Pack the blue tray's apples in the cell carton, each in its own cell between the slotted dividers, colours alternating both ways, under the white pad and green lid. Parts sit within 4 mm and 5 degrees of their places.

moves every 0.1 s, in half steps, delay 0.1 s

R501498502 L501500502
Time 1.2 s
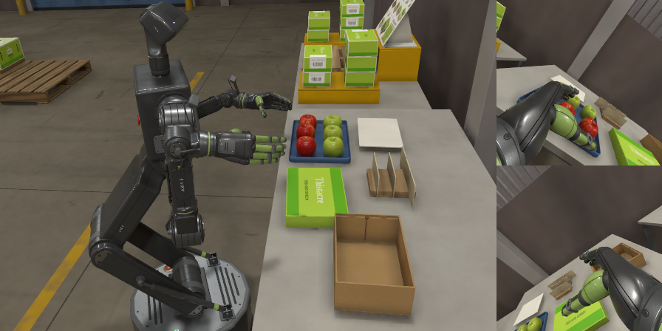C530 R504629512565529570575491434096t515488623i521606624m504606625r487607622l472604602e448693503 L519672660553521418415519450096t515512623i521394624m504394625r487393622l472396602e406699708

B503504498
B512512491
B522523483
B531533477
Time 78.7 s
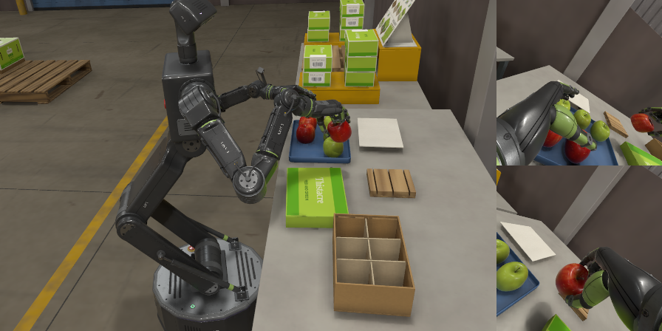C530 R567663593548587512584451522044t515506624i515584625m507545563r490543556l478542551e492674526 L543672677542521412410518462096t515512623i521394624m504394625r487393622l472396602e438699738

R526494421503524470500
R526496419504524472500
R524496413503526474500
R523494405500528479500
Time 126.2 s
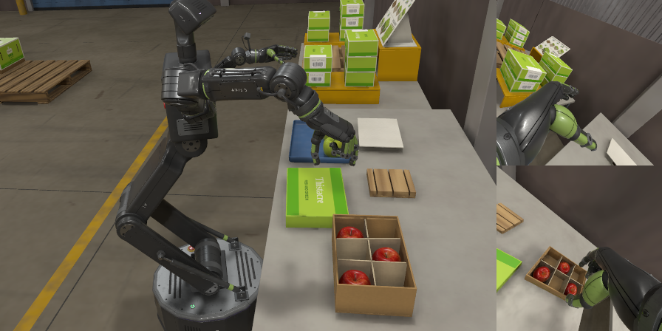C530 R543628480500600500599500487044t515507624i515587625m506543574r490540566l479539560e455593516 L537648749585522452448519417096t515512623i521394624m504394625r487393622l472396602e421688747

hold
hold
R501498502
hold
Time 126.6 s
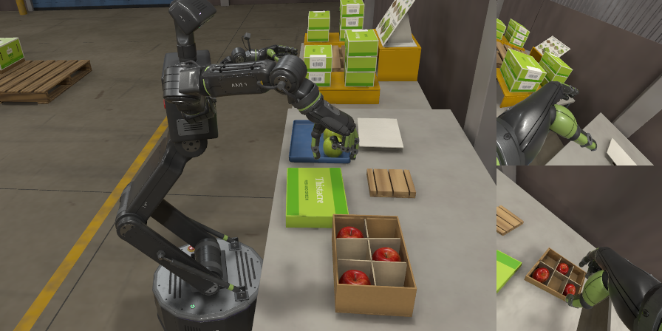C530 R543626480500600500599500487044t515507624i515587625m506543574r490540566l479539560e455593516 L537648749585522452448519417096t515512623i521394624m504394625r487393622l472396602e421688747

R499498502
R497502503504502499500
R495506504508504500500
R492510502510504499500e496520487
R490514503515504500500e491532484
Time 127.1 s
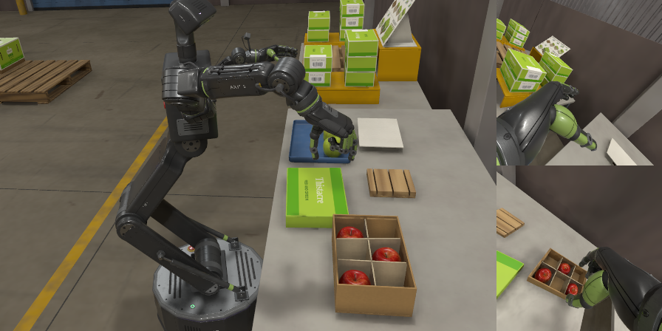C530 R542627480500600504599501485044t515507624i515587625m506543574r490540566l479539560e455593515 L537649749585522452448519417096t515512623i521394624m504394625r487393622l472396602e421688747

R492516507520506498500e492536481
R491518511523506499500e492540480
R493522517525506499500e493548477
R498524521527506500500e498552480
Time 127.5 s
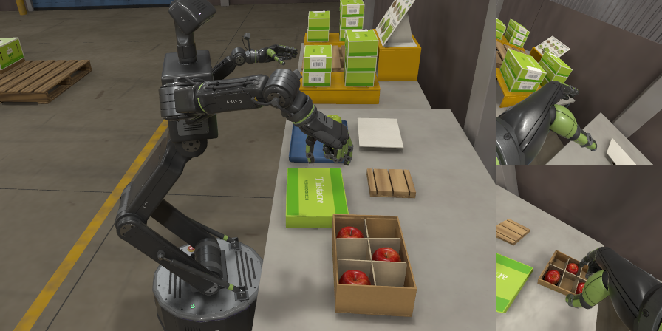C530 R540631482502598520598502481044t515507624i515587625m506543574r490540566l479539560e453601511 L537648749585521452448519417096t515512623i521394624m504394625r487393622l472396602e421688747

R502524527530504501500e505554482
R506520534532502501500e513562479
R515518542532502501500e518566482
R523516547530500501500e531564484
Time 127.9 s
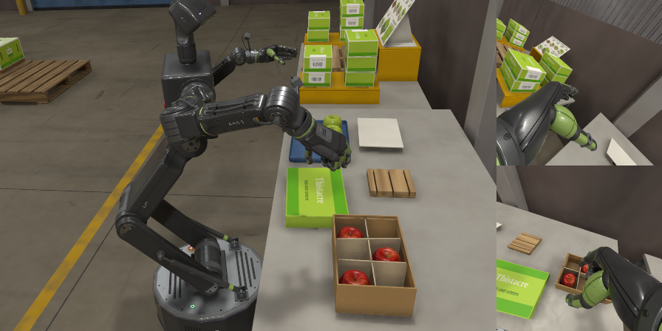C530 R541636489503591542598506479044t515507624i515587625m506543574r490540566l479539560e453614507 L537648749585521452448519417096t515512623i521394624m504394625r487393622l472396602e421688747

R533512553524496503500e541562492
R548502561516492499500e556562498
R561494569509490495500e570560504
R573486582502488493500e583554510
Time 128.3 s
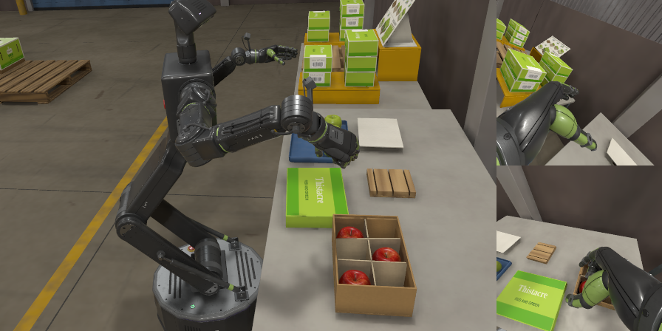C530 R549638502501583556598509484044t515507624i515587625m506543574r490540566l479539560e462628505 L537649748585522452448519417096t515512623i521394624m504394625r487393622l472396602e421688747

R581486603497486497500e594540521 Le498496499
R586494631494482502500e602528532
R581500655491476505500e603518542
R569504671487474506500e601510551
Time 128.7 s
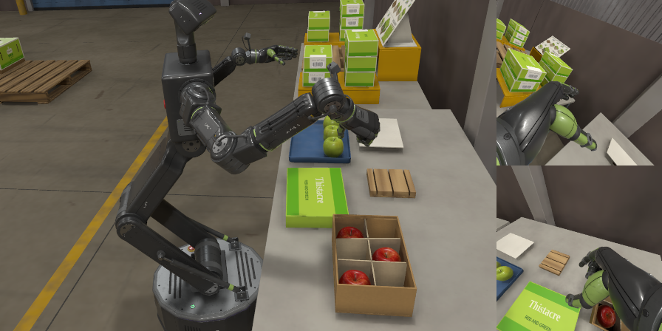C530 R567636527495584554600508496044t515507624i515587625m506543574r490540566l479539560e482637510 L537649748585522452448519417096t515512623i521394624m504394625r487393622l472396602e421688747

R555500680485474505500e595500557
R538492681482476503500e591492564
R522484675479476498500e584484569
R509478667477478494500e573476570
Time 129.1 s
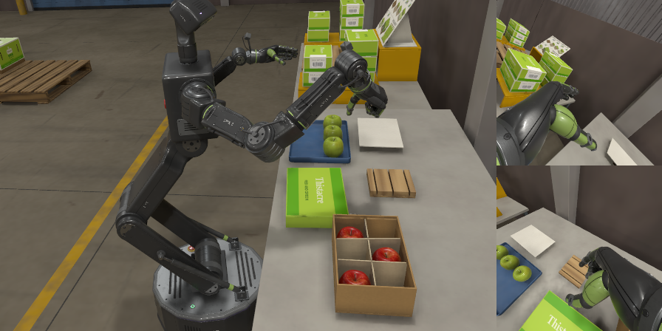C530 R578636565483590540598513515044t515507624i515587625m506543574r490540566l479539560e504638523 L537649749585522452448519417096t515512623i521394624m504394625r487393622l472396602e421688747

R497474656476482491500e561470569
R487474644476484489500e552464568
R481474629478484488500
R477474616481486485500
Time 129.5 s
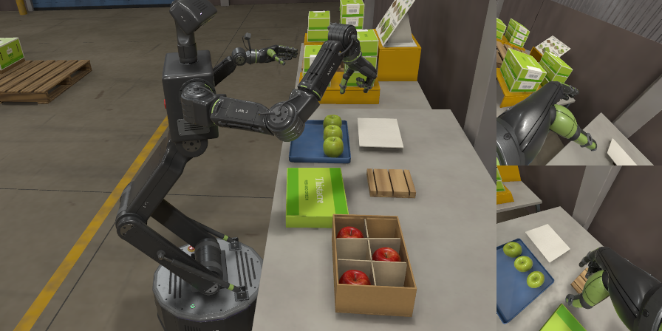C530 R578631599485597520596510527044t515507624i515587625m506543574r490540566l479539560e518631538 L537649749585522452448519417096t515512623i521394624m504394625r487393622l472396602e421688748

R472480600483488486500
R472482586485490486500e519466549
R473484571488492487500e512468540
R477486555490494488500
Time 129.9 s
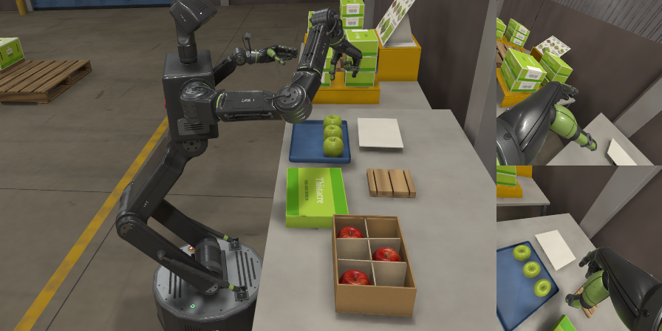C530 R573628620494600506594503534044t515507624i515587625m506543574r490540566l479539560e525624552 L537649749585522452448519417096t515512623i521394624m504394625r487393622l472396602e421688747

R481490539491494492500
R487494525494496495500
R491496513499498496500
hold
